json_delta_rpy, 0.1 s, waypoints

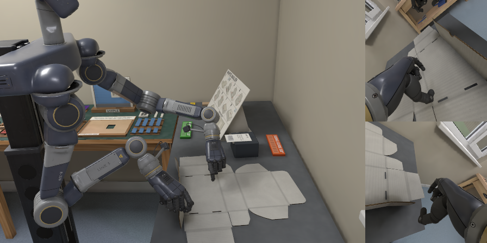R 373 -228 96, 6 -4 -100, 77 -63 7, 30, tips 16 16 107, 16 78 108, 6 44 74, -10 40 66, -21 39 60. L 526 33 44, 0 -1 -100, 2 100 -1, 41, tips 15 -9 117, 15 -86 118, 6 -43 74, -10 -40 66, -22 -39 60. Base. Camera 359 -1029 749, 5 91 -40, 100 -8 -5

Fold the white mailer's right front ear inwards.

{"right": {"position": {"x": -3.4, "y": 5.4, "z": 2.6}, "rotation": {"roll": -0.3, "pitch": -0.2, "yaw": 0.0}, "thumb": {"thumb_x": -0.1, "thumb_y": -0.6, "thumb_z": -0.2}, "index": {"index_x": -0.2, "index_y": 0.0, "index_z": -0.1}, "middle": {"middle_x": 0.0, "middle_y": 0.0, "middle_z": -0.7}, "ring": {"ring_x": 0.0, "ring_y": 0.0, "ring_z": -1.7}, "little": {"little_x": 0.6, "little_y": 0.0, "little_z": 0.1}}, "left": {"position": {"x": -3.1, "y": 5.1, "z": 1.2}, "rotation": {"roll": -0.1, "pitch": -0.1, "yaw": 0.2}, "thumb": {"thumb_x": -1.0, "thumb_y": 0.4, "thumb_z": 0.0}, "index": {"index_x": 0.0, "index_y": -0.1, "index_z": 0.9}, "middle": {"middle_x": 0.0, "middle_y": 0.0, "middle_z": -0.5}, "ring": {"ring_x": -0.1, "ring_y": 0.0, "ring_z": 0.1}, "little": {"little_x": -0.1, "little_y": 0.4, "little_z": 0.0}}, "base": {"forward": 0.9, "left": 0.4, "turn_left": 0.3}}
